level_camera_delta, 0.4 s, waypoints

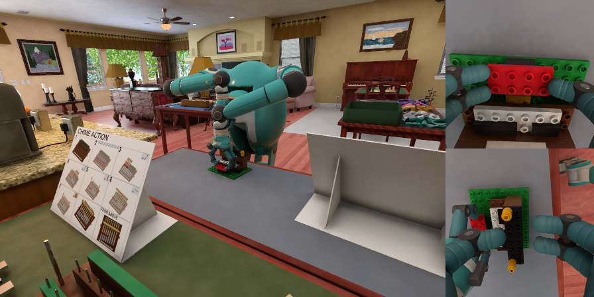R -4 274 1017, 0 100 0, 67 0 74, 25, tips 0 -22 129, 12 20 131, -12 20 131. L -16 403 901, 0 100 0, -73 0 68, 54, tips 0 36 133, 12 -35 134, -12 -35 134. Base. Camera 436, -1 33 94, 100 4 0

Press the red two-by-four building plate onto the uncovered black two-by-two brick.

R500500500500500500501i500501500m500500500 L500497500501500501506t500501503i500496505m500496505 B500500500
